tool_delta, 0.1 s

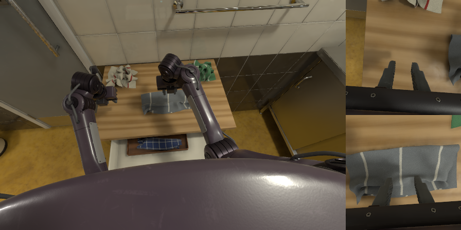R -15 568 435, -3 98 20, 99 0 11, 40. L -293 566 381, -3 95 30, 99 0 11, 29. Base. Camera 786, 0 88 47, 100 0 0

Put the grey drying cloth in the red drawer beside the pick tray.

R497500519500500500500 L500500500 B500500500
